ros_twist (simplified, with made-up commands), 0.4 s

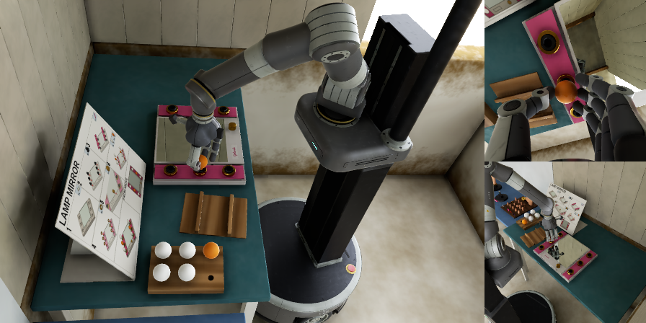R 480 -37 933, 0 0 -100, -61 -79 0, 39, tips 0 -30 176, 30 26 178, 0 32 179, -30 27 178. Base. Camera 745 838 1923, -29 -62 -73, -94 31 11

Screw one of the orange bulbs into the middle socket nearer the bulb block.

twist: {linear: {x: 0.002, y: -0.004, z: -0.002}, angular: {x: 0.01, y: 0.02, z: -2.22}}
gripper: {position: 0.025}
thumb: {thumb_x: 0.000, thumb_y: 0.000, thumb_z: 0.001}
index: {index_x: 0.000, index_y: 0.000, index_z: 0.001}
middle: {middle_x: 0.000, middle_y: 0.003, middle_z: 0.000}
ring: {ring_x: 0.000, ring_y: 0.000, ring_z: 0.001}
cmd_vel: {linear: {x: 0.000, y: 0.000}, angular: {z: 0.000}}
